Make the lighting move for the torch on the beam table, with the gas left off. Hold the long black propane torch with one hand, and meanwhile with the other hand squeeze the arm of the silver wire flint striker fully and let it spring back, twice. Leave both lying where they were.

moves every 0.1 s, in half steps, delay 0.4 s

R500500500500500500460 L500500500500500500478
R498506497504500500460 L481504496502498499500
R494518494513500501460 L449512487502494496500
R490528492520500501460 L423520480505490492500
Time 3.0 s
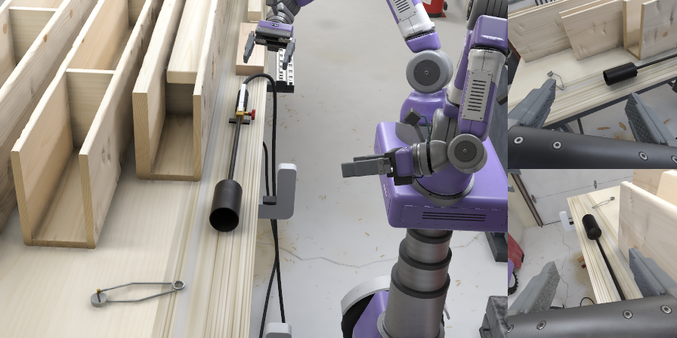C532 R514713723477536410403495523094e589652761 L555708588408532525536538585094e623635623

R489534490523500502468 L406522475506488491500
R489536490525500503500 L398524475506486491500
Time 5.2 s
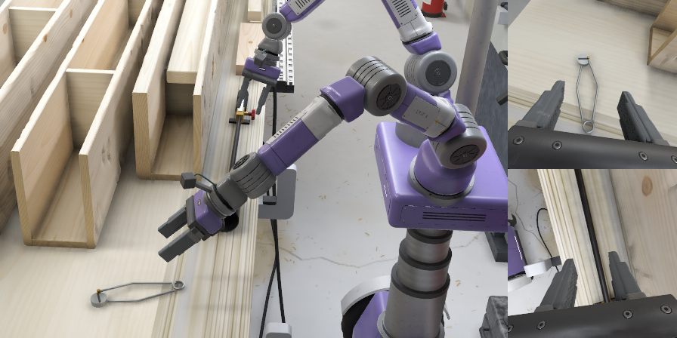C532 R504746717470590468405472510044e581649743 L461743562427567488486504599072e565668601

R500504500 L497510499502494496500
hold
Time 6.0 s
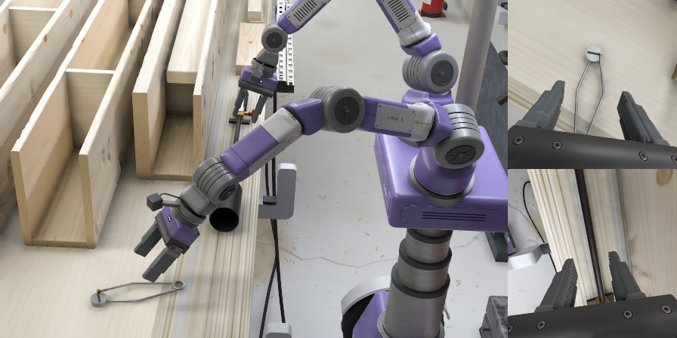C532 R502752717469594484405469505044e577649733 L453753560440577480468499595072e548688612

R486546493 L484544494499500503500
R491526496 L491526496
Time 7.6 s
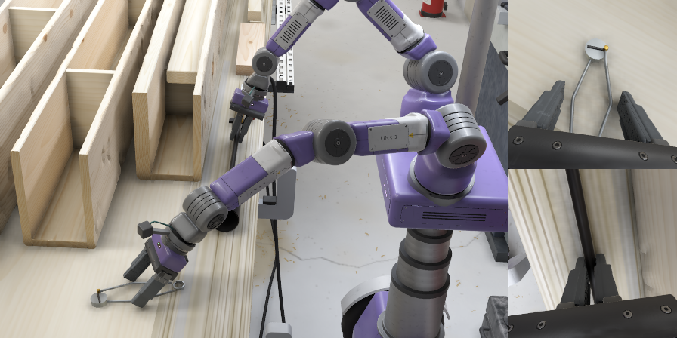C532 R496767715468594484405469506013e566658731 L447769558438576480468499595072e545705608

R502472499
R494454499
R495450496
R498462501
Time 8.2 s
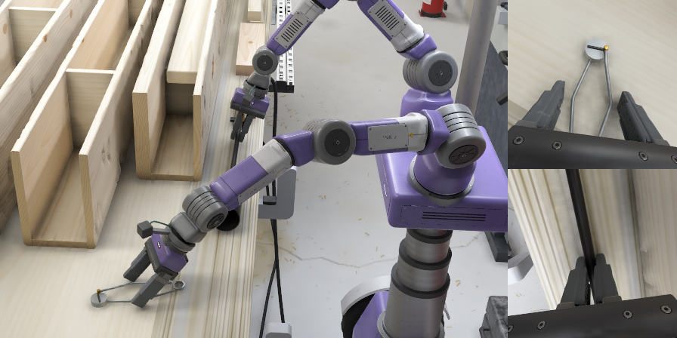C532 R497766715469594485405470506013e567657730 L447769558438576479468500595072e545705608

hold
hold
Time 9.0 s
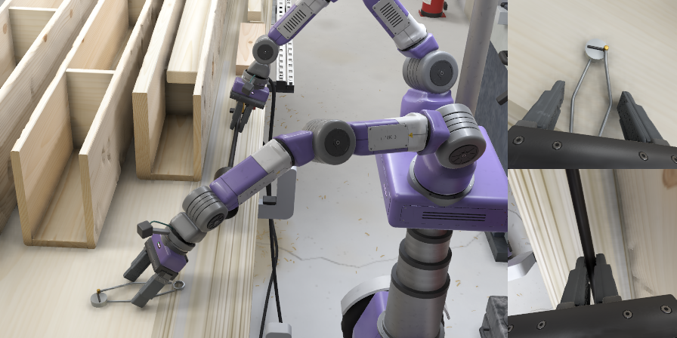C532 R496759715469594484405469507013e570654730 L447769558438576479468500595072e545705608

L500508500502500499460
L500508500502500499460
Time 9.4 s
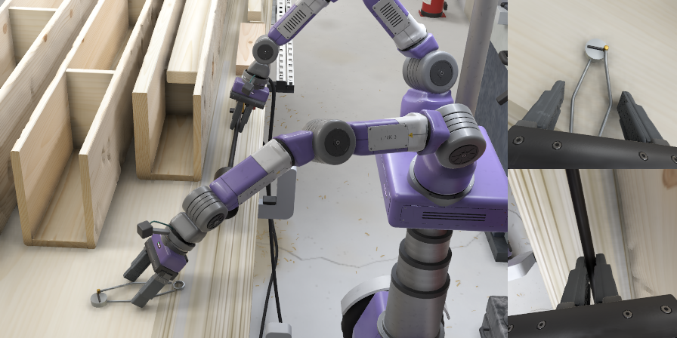C532 R496759715469594484405469507013e570654730 L447769558438576479468500595072e545705608

hold
L499508503
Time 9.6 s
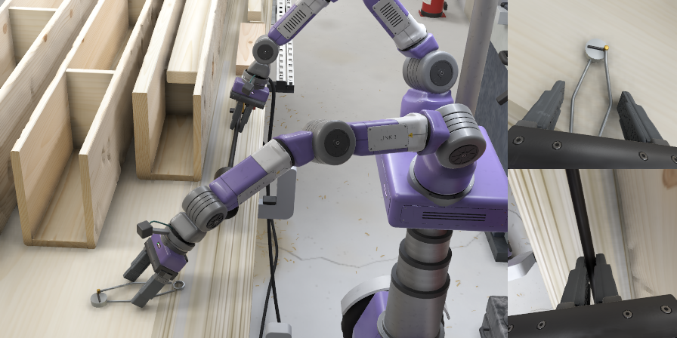C532 R496759715469594484405469507013e570654730 L447769558438576479468500595066e545705608

hold
R500494500
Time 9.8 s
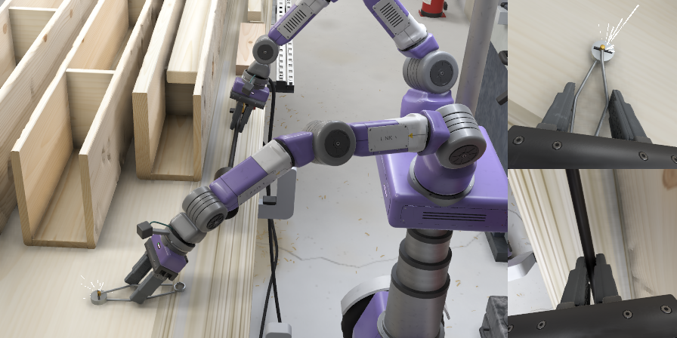C532 R496759715469594484405469506013e570654730 L447769558438576479468500595041e545705608

L499508503502500499500
hold
hold
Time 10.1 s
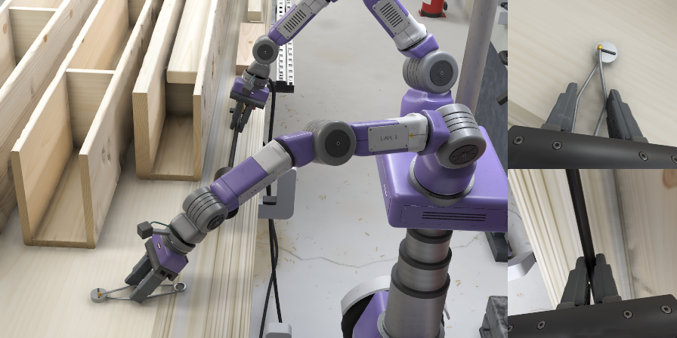C532 R496759715469594484405469506013e570654730 L447769558438576480468500595041e545705608

hold
L500500500500500500500
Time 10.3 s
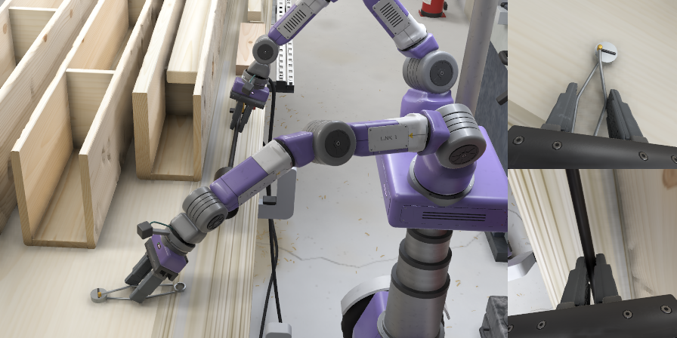C532 R496759715469594484405469506013e570654730 L447769558438576479468500595041e545705608

hold
hold
hold
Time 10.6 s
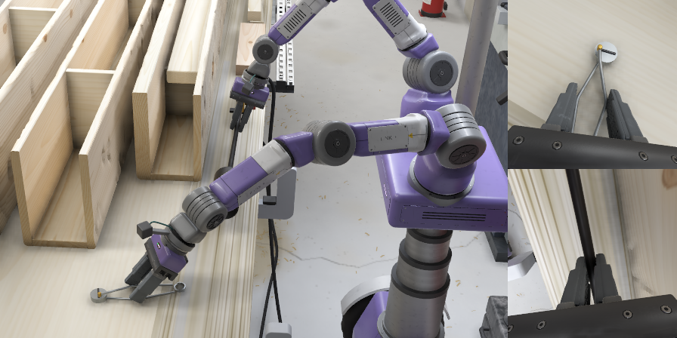C532 R496759715469594484405469506013e570654730 L447769558438576479468500595041e545706608

hold
L502500499500500500523
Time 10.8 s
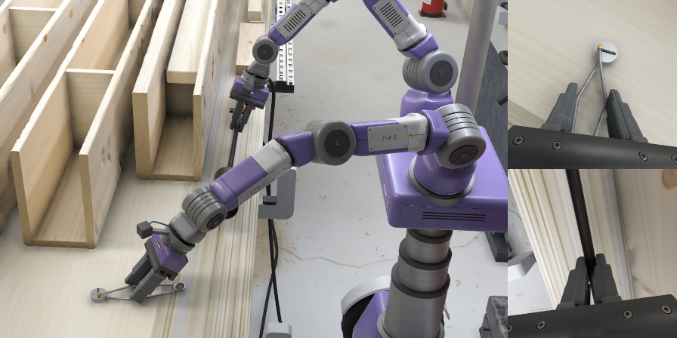C532 R496759715469594484405469507013e570654730 L447769558438576479468500595041e545705608

hold
hold
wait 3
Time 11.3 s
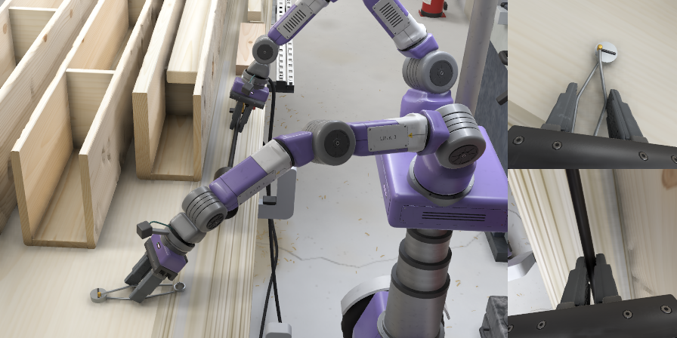C532 R496759715469594484405469506013e570654730 L447769558438576479468500595041e545705608

hold
hold
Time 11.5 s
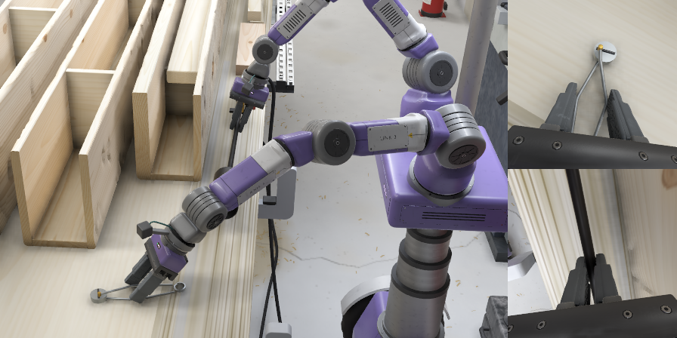C532 R496759715469594484405469506013e570654730 L447769558438576479468500595054e545705608

L499500498500500500466
hold
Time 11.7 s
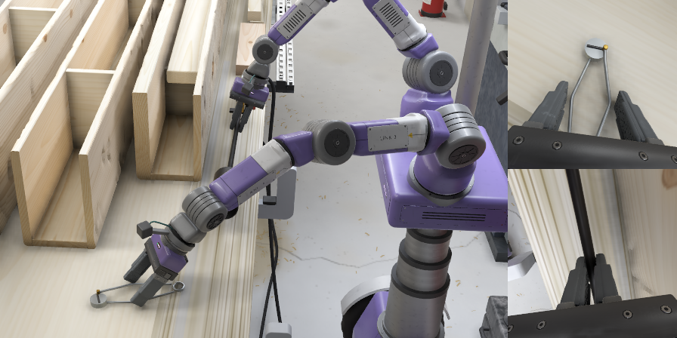C532 R496759715469594484405469506013e570654730 L447769558438576479468500595064e545705608

hold
hold
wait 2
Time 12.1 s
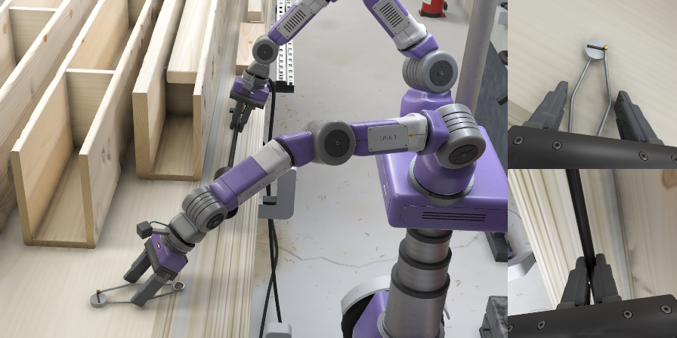C532 R496759715469594484405469506013e570654730 L447769558438576479468500595064e545706608

hold
hold
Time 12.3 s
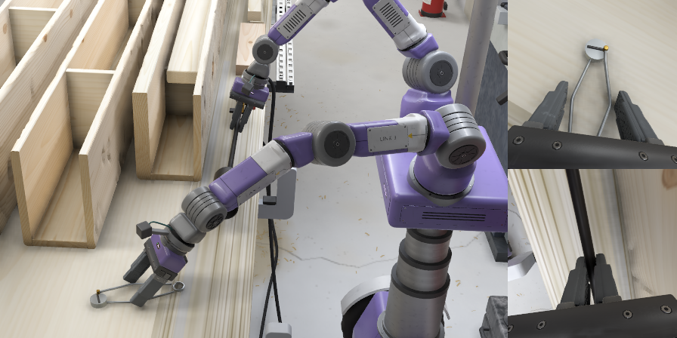C532 R496759715469594484405469506013e570654730 L447769558438576479468500595064e545706608

hold
hold
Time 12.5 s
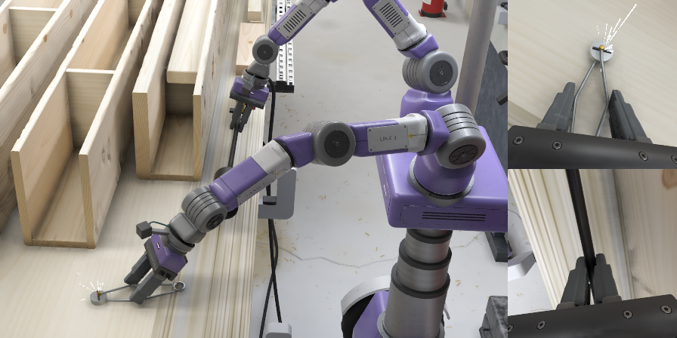C532 R496759715469594484405469506013e570654730 L447769558438576479468500595041e545706608

L501500502500500500523
hold
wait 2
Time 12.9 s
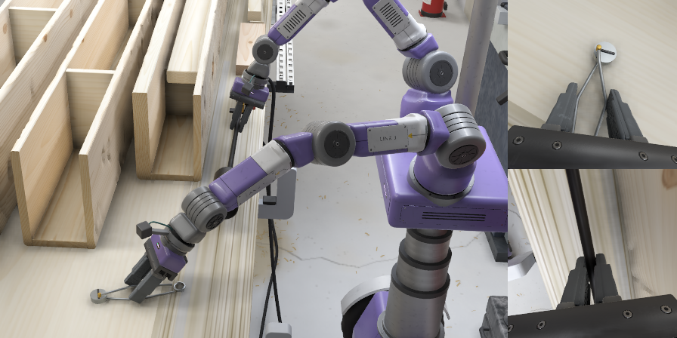C532 R496759715469594484405469506013e570654730 L447769558438576479468500595041e545706608

hold
hold
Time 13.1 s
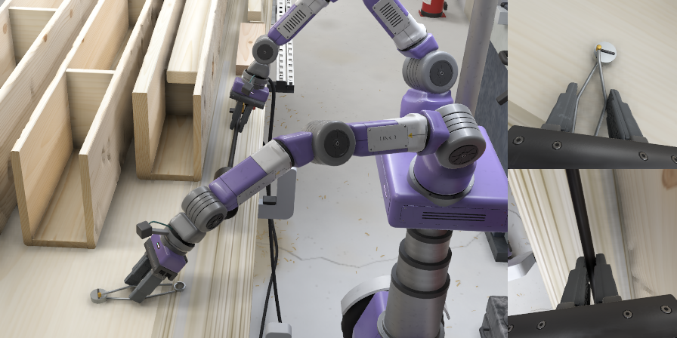C532 R496759715469594484405469506013e570654730 L447769558438576479468500595041e545706608

hold
hold
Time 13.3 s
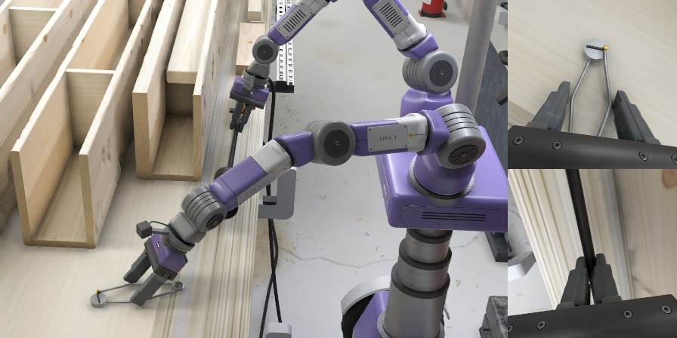C532 R496759715469594484405469506013e570654730 L447769558438576479468500595064e545705608

R503508501 L508486502503500501508
R503520501 L515468505
R501524502 L523444509
R501520502 L532430513
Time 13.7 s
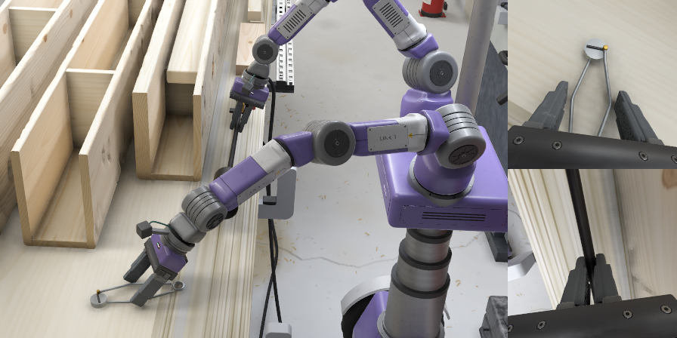C532 R496759715469594484405469506013e570654730 L447769558438576479468500595064e545705608

R503516501 L543422515
R502512499 L548422519
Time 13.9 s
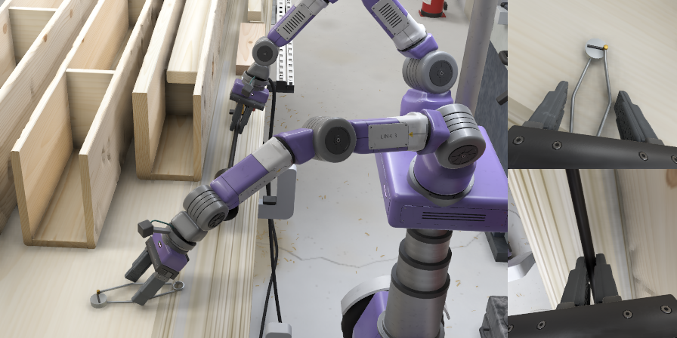C532 R496761715469594484405470506013e570654730 L448767558438576480468499595064e545703608

R502508499 L546434516
R500504500 L539454513
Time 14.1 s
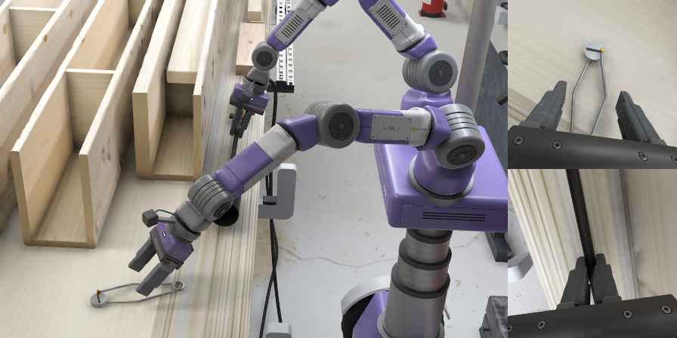C532 R496764715469594484405469506013e568656730 L451760559438576480468499595072e547695610

R501502502 L521476508
hold
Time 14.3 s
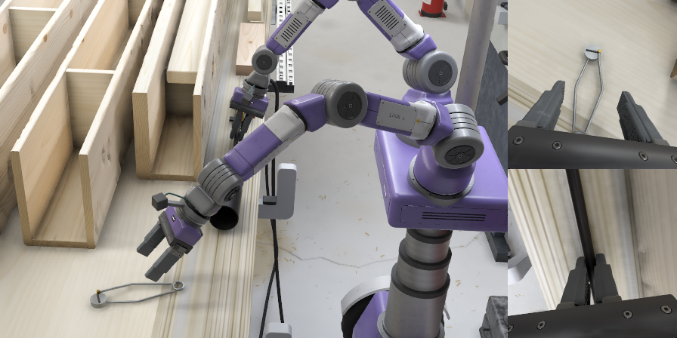C532 R496767715469594484405469506013e567657730 L456751561438576480468499595072e550684612

hold
hold
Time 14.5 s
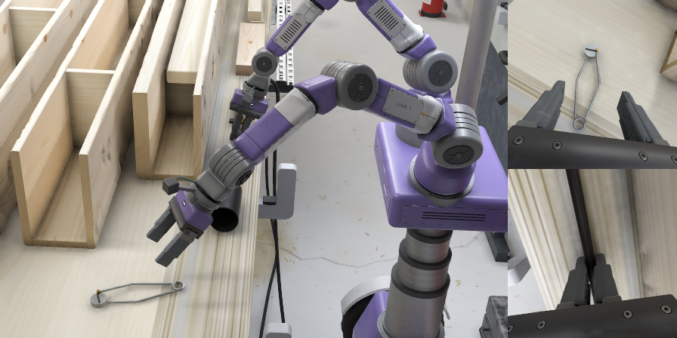C532 R496767715468594484405469506013e566658730 L461745563438576480468499595072e554675615

hold
R501496502
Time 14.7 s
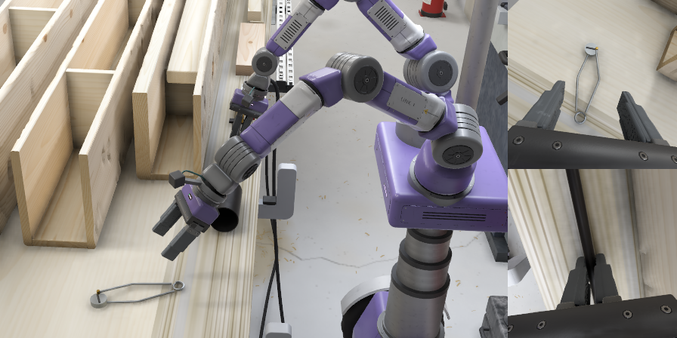C532 R496767715468594484405469506013e566658731 L462743564438576480468499595072e556671616

L500500500
hold
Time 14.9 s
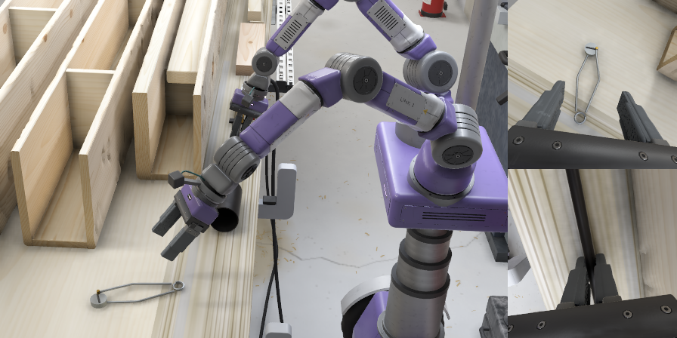C532 R496767715468594484405469506013e566658731 L462743564438576480468499595072e556671616

hold
R503494501
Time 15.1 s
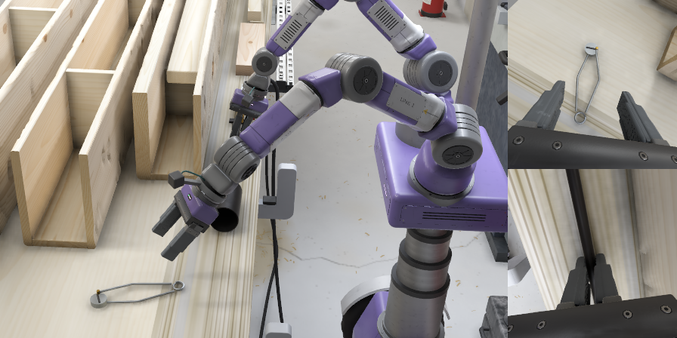C532 R496767715468594484405469506013e566658731 L462743564438576480468499595072e556671616

hold
R500494500
hold
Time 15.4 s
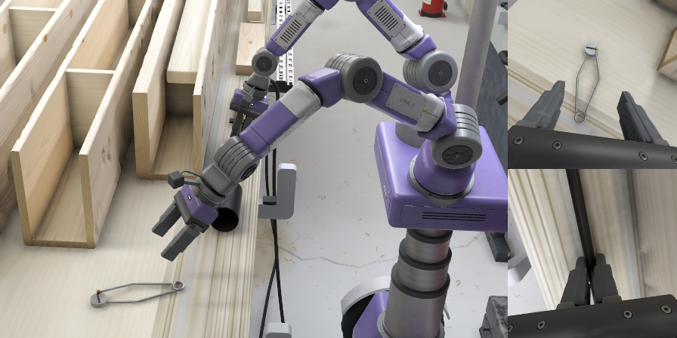C532 R496767715469594484405469506013e566658731 L462743564438576480468499595072e556671616

R499500498500500500524
hold
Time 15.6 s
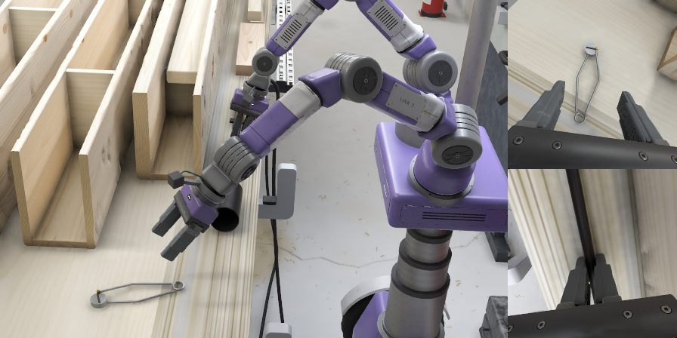C532 R497767715469594484405469506013e566658731 L462743564438576480468499595072e556671616

hold
hold
hold
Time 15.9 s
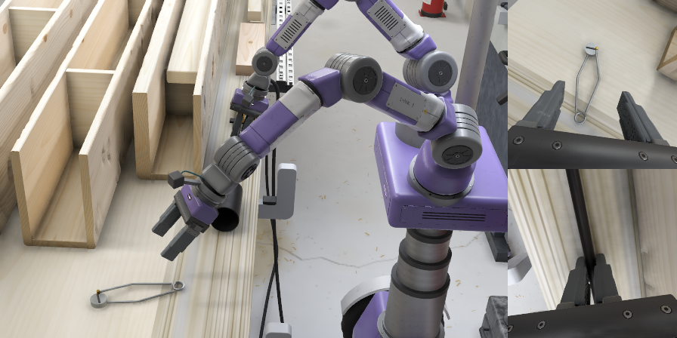C532 R497767715469594484405470506013e566658731 L462743564438576480468499595072e556671616

hold
R501498502
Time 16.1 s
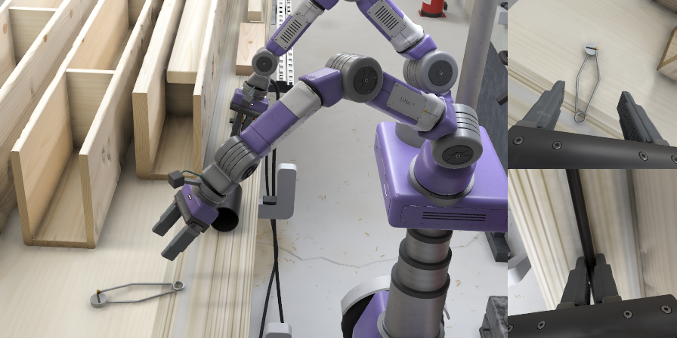C532 R496767715469594484405469506013e566658731 L462743564438576480468499595072e556671616

R507488503
R513472506
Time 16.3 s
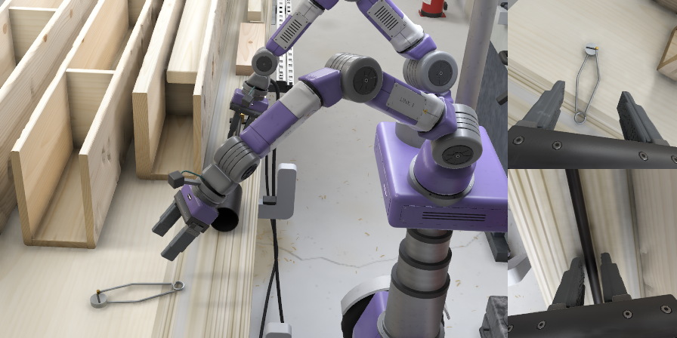C532 R496767715469594484405469506032e566658731 L462743564438576480468499595072e556671616

R523450509
R531432511
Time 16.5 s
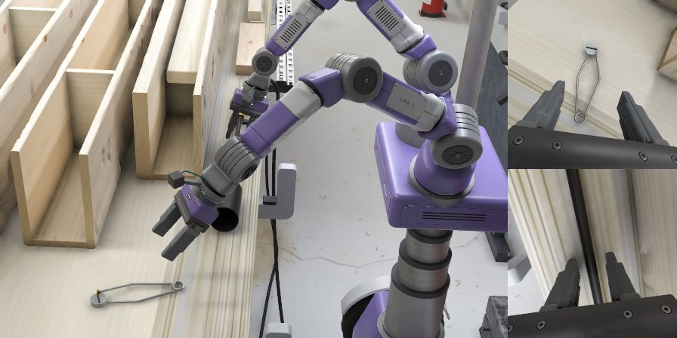C532 R496767715469594484405469506037e566658731 L462743564438576480468499595072e556671616

R540422515
R547422515500500500500
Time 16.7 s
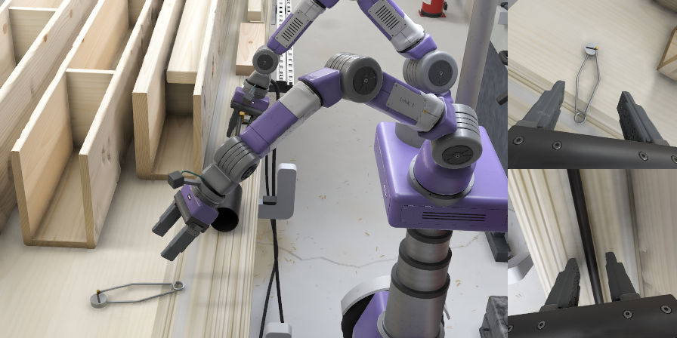C532 R497765715469594484405469506037e567657731 L462743564438576480468499595072e556671616

R545436511
R539454508
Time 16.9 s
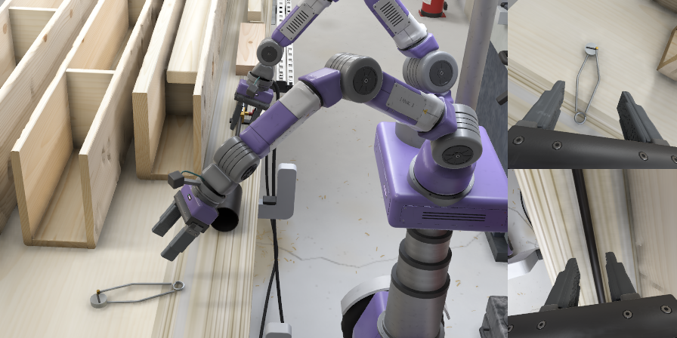C532 R500759717469594484405469506037e571654731 L462743564438576480468499595072e556671616

R522478505
hold
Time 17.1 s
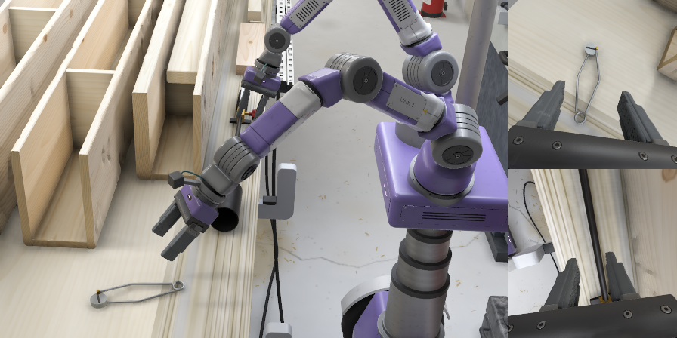C532 R505750718468594484405469506037e578648733 L462743564438576480468499595072e556671616

hold
hold
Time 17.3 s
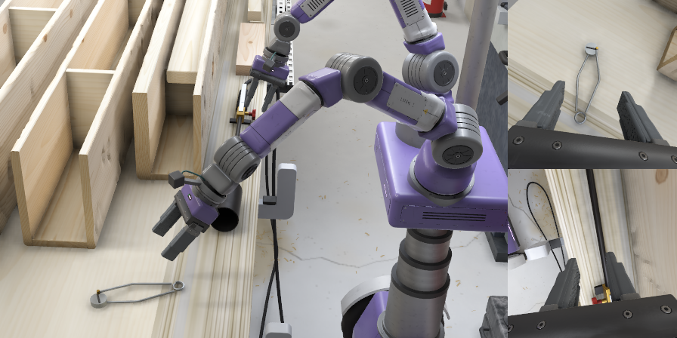C532 R510743719468593484405469506037e586644735 L462743564438576480468499595072e556671616

R500498500
hold
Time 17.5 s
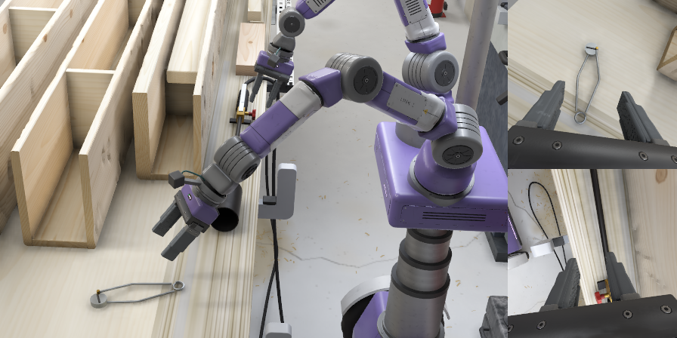C532 R512742720468593484405469506037e590642736 L462743564438576480468499595072e556671616

R500500500
hold
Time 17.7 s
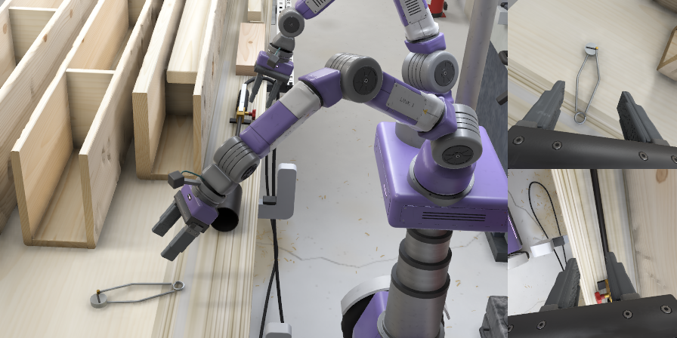C532 R512742720469594484405469506037e590642736 L462743564438576480468499595072e556671616

hold
hold
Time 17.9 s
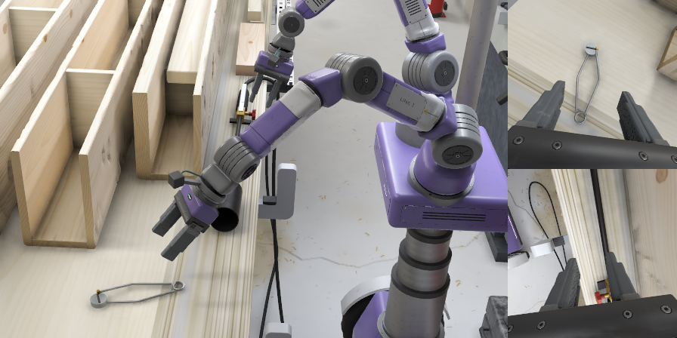C532 R512741720469594484405469506037e590642736 L462743564438576480468499595072e556671616

hold
hold
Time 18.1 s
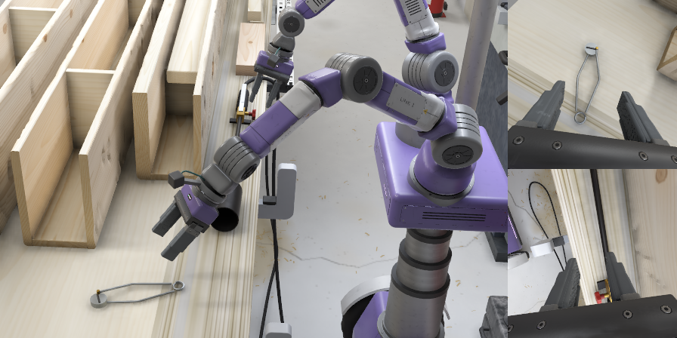C532 R512742720469594484405469506037e590642736 L462743564438576480468499595072e556671616

hold
hold
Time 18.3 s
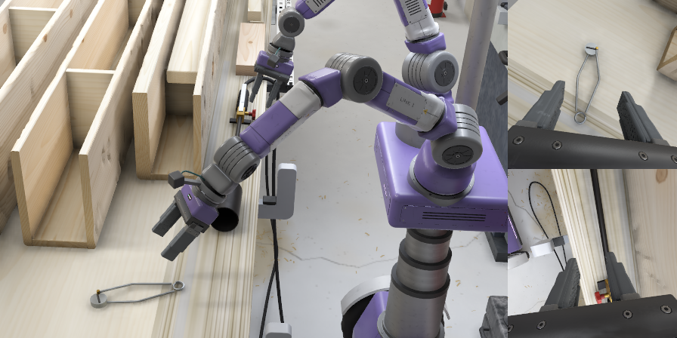C532 R512742720469594484405469506037e590642736 L462743564438576480468499595072e556671616

hold
hold
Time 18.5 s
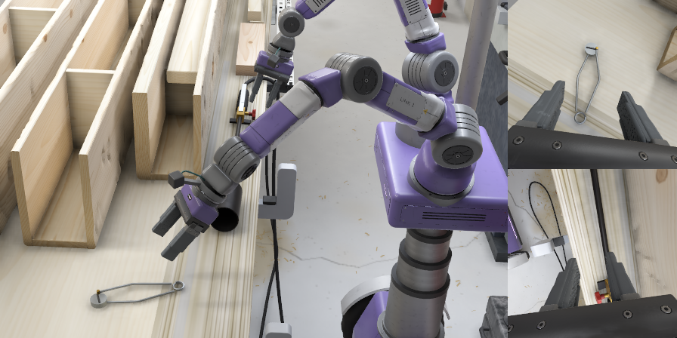C532 R512742720469594484405469506037e590642736 L462743564438576480468499595072e556671616

hold
hold
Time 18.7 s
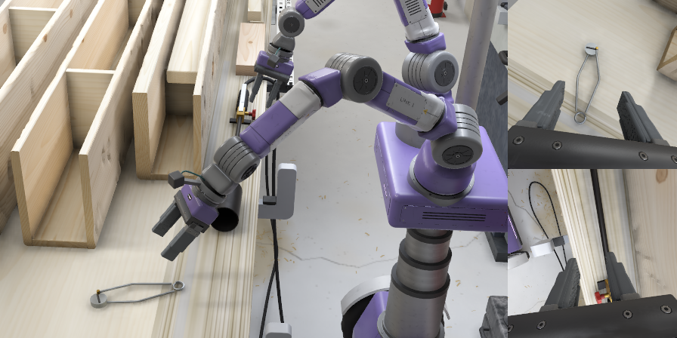C532 R512742720469594484405469506037e590642736 L462743564438576480468499595072e556671616

done
